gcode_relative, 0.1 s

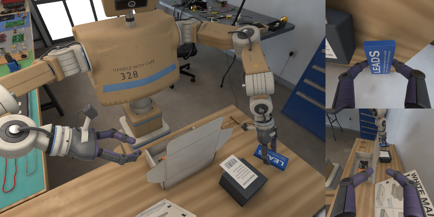R 474 -192 334, 15 83 -54, 98 -6 19, 29, tips 0 -23 146, 0 22 146. L 604 285 90, 42 17 -89, -37 93 0, 50, tips 0 35 146, 0 -32 147. Base. Camera 747 -244 717, -64 33 -69, 48 88 -3

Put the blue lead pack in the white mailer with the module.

T1 G91 G1 X0.9 Y0.8 Z-0.3 A0.0 B0.0 C0.0 S29.7
T2 G91 G1 X0.6 Y0.6 Z-0.7 A0.0 B0.0 C0.0 S34.8
M100 (base) -9.9 -0.1 0.0
